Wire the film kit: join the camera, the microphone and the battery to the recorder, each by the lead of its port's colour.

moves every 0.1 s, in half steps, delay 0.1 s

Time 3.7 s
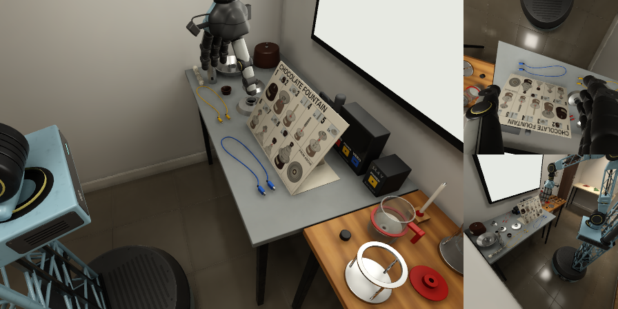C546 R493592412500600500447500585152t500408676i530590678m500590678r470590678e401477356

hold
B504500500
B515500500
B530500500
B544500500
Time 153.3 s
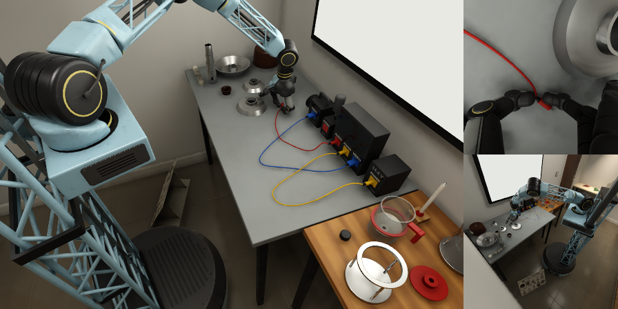C546 R544692504500600509452492587010t500479657i530621660m500512661r470624657e458548479

Rt500500501m500498499
Rt500501500i500501499m500495496r500496504
Rt500503499i500497503m500492494r500493506
R498500503502504501500t500506498i500493506m500489494r500493506
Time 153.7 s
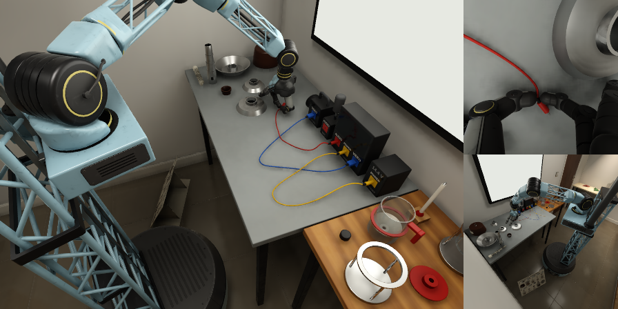C546 R544692505499600509452492587003t500481656i530621661m500508658r470623658e458549479

R501488505500510500500i500492506r500492506
R511478513499518497500t500504500i500492506m500495499r500492506
R525470524499524495500t500502501m500498500r500492506
R531472530499528495500i500497502m500498500r500492505
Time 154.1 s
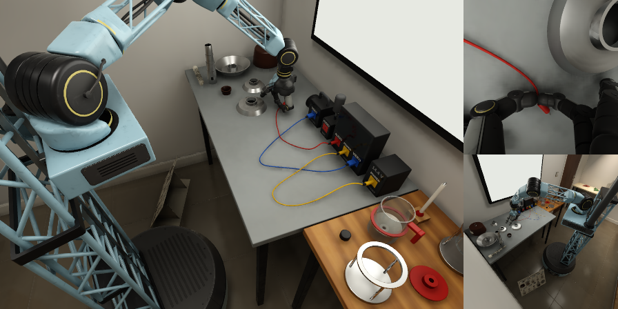C546 R545690506501600509459493591000t500483656i530612667m500504658r470613666e456548480

R533476531498528496500t500503500i500500499m500497500
R524486523499520497500i500502498m500497499
R514494512i500501499m500496499r500501500
R503498502t500503499i500499500r500503498
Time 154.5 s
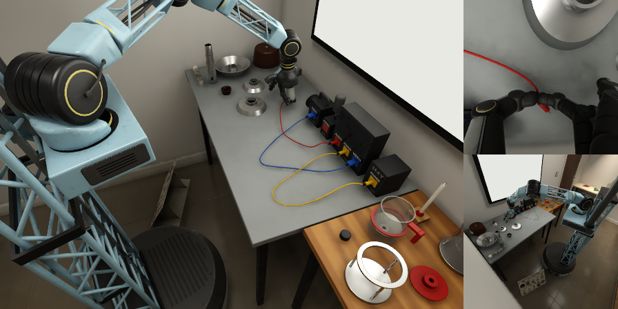C546 R551686512505600507475494597000t500484658i530611667m500504659r470607670e455552481

hold
Rt500504499i500496502m500496498r500499500
R500500500500502500500t500504498i500495503r500496502
R502506504500514500500i500495503m500495498r500495503
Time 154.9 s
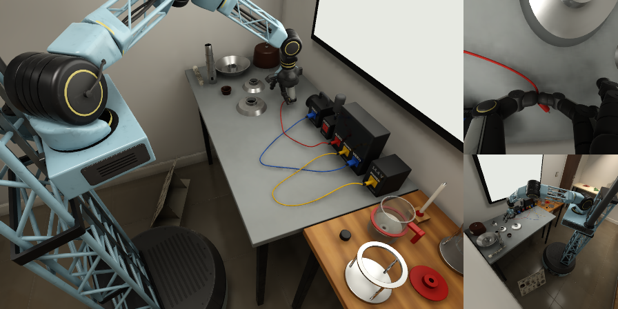C546 R551685512505600507475494597000t500484658i530608669m500504660r470608669e455551481

R506510506501524503500i500495503r500495503
R506514506501530503500
R509514505502532501500t500504498i500499501r500499501
R506514506502532501500i500502499r500502499
